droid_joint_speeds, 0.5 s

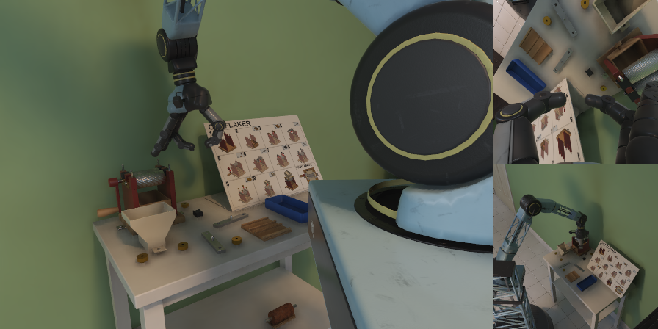R joints 47 33 -10 97 -4 52 -46, 427 -571 1012, -14 -6 -99, 99 -11 -13, 30, tips 0 -28 158, 30 122 159, 0 26 160, -30 125 157. Torso joints 506. Base. Camera 216 295 1155, 9 -97 -22, -100 -9 -4

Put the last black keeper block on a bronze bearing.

[0.12, 0.20, -0.11, 0.21, 0.08, -0.37, 0.20, 0.80, 0.000, 0.000, 0.000, 0.000, 0.000, 0.000, 0.000, 0.000, 0.000, 0.000, 0.000, 0.000, 0.000, 0.000, 0.000, 0.000]
